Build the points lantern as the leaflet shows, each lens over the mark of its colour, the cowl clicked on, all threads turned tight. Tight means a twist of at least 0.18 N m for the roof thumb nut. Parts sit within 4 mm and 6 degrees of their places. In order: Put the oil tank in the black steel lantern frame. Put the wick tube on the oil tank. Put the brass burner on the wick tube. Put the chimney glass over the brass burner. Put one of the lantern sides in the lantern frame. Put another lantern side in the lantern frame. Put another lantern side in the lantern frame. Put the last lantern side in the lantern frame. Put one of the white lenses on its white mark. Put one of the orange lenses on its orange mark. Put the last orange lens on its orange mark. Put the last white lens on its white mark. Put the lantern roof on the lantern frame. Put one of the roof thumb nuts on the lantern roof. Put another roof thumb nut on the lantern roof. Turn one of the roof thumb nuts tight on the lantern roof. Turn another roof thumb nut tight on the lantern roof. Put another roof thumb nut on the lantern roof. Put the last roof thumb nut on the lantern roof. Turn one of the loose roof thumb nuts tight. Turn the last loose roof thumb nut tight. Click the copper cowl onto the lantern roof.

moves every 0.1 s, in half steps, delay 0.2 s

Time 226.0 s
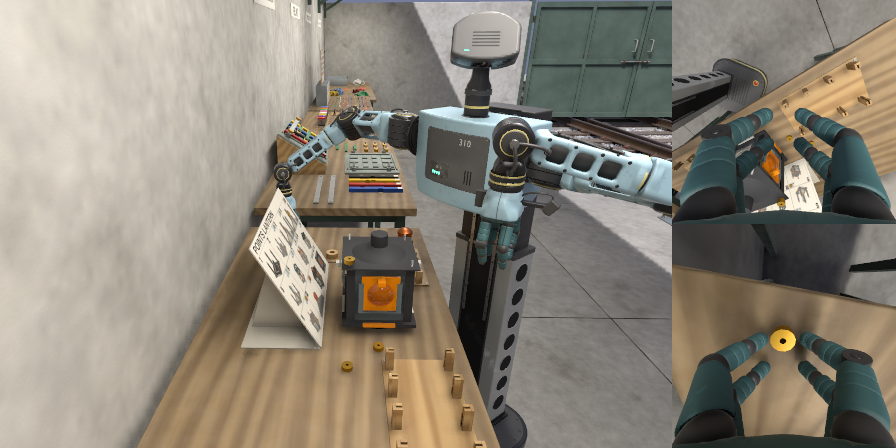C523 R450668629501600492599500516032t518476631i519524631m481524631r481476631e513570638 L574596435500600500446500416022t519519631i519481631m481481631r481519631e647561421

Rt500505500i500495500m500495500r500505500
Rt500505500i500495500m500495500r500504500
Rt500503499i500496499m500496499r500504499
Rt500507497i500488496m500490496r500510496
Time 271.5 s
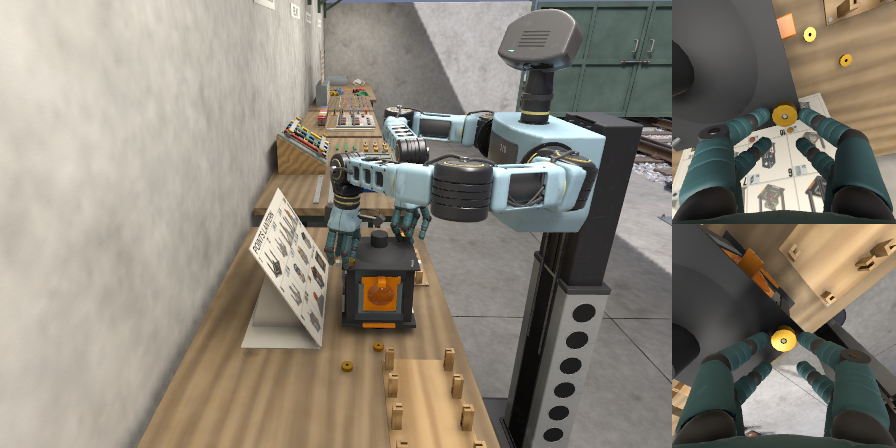C523 R548621514506600494564501577029t518477631i519523631m481522631r481478631e547563593 L502621482493600502477500403029t519523631i519478631m481478631r481522631e550558419

R501500524500346500500 L513500482500348500500e498492504
R497500523500348500500 L517498483500348500500e498492504
R492500521500348500500 L521498488500348500500e498494504
R487500518500348500500 L523498492500350500500e498494504
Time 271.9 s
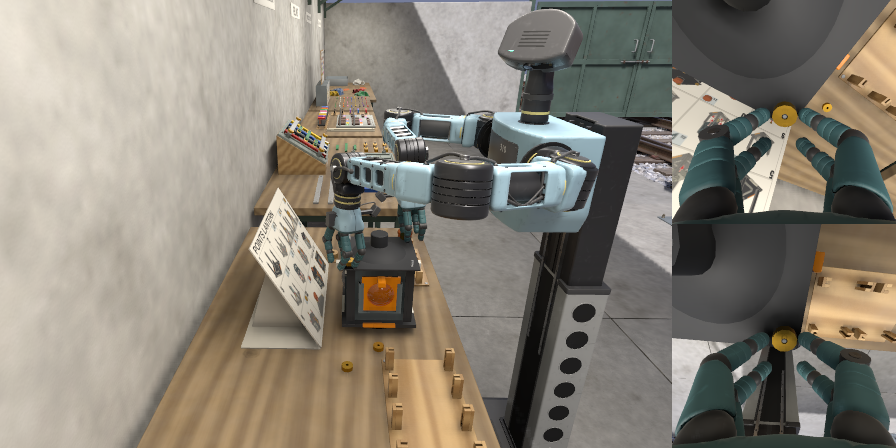C523 R549621517508600501481501598030t518477632i519523631m481522631r481478631e547564593 L503621478494600495560500420029t519523631i519478631m481478631r481522631e551557419

R483500514500348500500 L524498496500350500500
R481498510500348500500 L524498502500348500500
R480498505500348500500 L525500506499348499500
R480498500500348500500e499492496 L522500512500348500500e497496506
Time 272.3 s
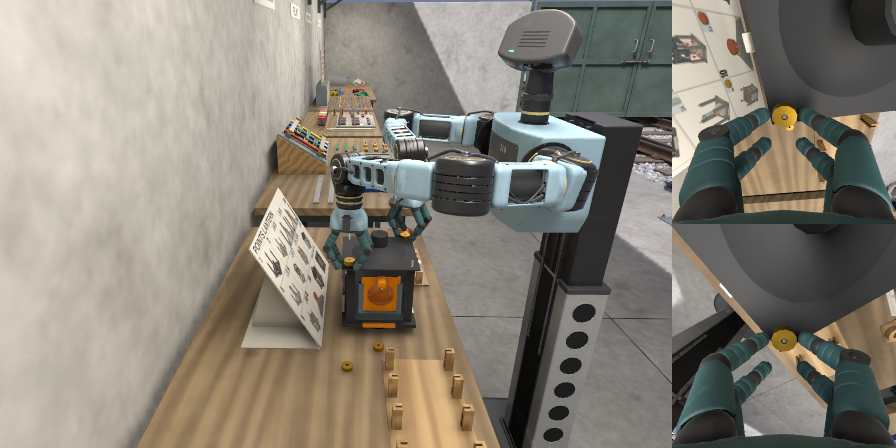C523 R546621521505600507413501549030t518477632i519523631m481522631r481478631e547564593 L506621476499600492600500493029t519523631i519478631m481478631r481522631e551556419

R480500494499348501500 L520500515500348500500
R482500490499346501500 L515498519499348501500
R485500487499346501500 L512500521500348500500
R488500484501346501500 L508500523500348500500e498496504
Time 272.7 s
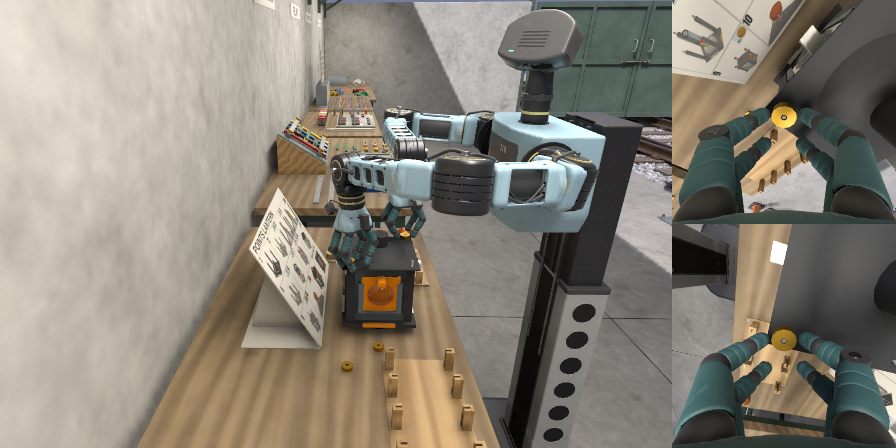C523 R543621521498600508406501465030t518477632i519523631m481522631r481478631e547563593 L509621478506600495569500572029t519523631i519478631m481478631r481522631e551556419

R493500484501374501500 L505500520500374500500
R497500489500420500500 L503500511500420500500
hold
hold
